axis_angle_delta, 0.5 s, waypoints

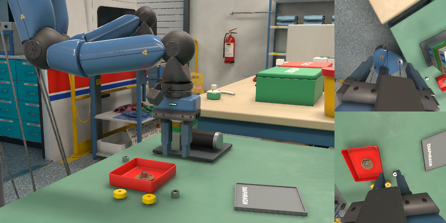R 467 -359 94, 0 1 -100, 90 -43 0, 34. L 415 170 178, 3 0 -100, 31 -95 1, 94. Base. Camera 386 -1166 347, 7 98 -20, 100 -7 0

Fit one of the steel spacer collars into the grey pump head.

right position: -0.6 -4.2 -5.5; rotation: -0.70 0.07 0.71 0.7
left position: 0.0 0.0 0.0
